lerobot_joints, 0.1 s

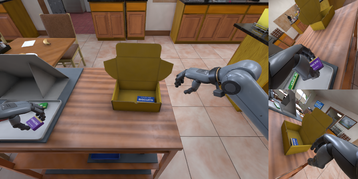R joints 8 56 0 130 68 -65 0, 531 -221 1010, 19 17 -97, 74 62 26, 29, tips 16 24 124, 26 70 124, 6 70 125, -15 70 121. L joints -21 46 32 127 78 -84 -28, 401 427 932, 1 -1 -100, -82 58 -1, 40, tips 17 -18 124, 26 -74 124, 6 -74 124, -15 -73 121. Torso joints 640. Base. Head 0 45. Camera 131 1 1398, 71 0 -71, 0 -100 0
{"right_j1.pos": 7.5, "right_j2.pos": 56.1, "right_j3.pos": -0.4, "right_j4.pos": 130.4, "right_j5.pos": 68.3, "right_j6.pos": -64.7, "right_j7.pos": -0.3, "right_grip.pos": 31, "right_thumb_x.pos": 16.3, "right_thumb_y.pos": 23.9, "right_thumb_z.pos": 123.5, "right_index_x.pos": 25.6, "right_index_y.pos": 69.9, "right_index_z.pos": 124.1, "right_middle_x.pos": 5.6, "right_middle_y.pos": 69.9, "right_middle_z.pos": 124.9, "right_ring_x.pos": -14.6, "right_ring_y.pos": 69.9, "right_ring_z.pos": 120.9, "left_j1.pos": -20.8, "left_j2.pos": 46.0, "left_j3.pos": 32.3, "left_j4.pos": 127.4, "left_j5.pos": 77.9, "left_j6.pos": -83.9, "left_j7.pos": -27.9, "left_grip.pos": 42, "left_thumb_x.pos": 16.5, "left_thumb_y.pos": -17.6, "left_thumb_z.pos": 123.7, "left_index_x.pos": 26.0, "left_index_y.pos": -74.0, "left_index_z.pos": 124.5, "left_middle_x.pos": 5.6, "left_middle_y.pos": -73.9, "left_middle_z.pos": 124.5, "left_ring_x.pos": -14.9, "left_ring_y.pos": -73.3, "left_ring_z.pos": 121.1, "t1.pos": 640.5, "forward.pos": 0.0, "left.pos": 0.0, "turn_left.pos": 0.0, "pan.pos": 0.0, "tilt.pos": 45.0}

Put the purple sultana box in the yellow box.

{"right_j1.pos": 7.5, "right_j2.pos": 56.1, "right_j3.pos": -0.4, "right_j4.pos": 130.4, "right_j5.pos": 68.3, "right_j6.pos": -64.6, "right_j7.pos": -0.3, "right_grip.pos": 30, "right_thumb_x.pos": 16.4, "right_thumb_y.pos": 24.1, "right_thumb_z.pos": 123.5, "right_index_x.pos": 25.6, "right_index_y.pos": 69.9, "right_index_z.pos": 124.1, "right_middle_x.pos": 5.6, "right_middle_y.pos": 69.8, "right_middle_z.pos": 124.8, "right_ring_x.pos": -14.5, "right_ring_y.pos": 69.9, "right_ring_z.pos": 120.8, "left_j1.pos": -16.8, "left_j2.pos": 47.5, "left_j3.pos": 23.9, "left_j4.pos": 133.2, "left_j5.pos": 69.7, "left_j6.pos": -81.1, "left_j7.pos": -13.7, "left_grip.pos": 26, "left_thumb_x.pos": 16.7, "left_thumb_y.pos": -25.8, "left_thumb_z.pos": 122.8, "left_index_x.pos": 26.0, "left_index_y.pos": -69.5, "left_index_z.pos": 123.8, "left_middle_x.pos": 5.6, "left_middle_y.pos": -71.8, "left_middle_z.pos": 124.1, "left_ring_x.pos": -15.0, "left_ring_y.pos": -71.6, "left_ring_z.pos": 121.2, "t1.pos": 640.5, "forward.pos": 0.0, "left.pos": 0.0, "turn_left.pos": 0.0, "pan.pos": 0.0, "tilt.pos": 45.0}
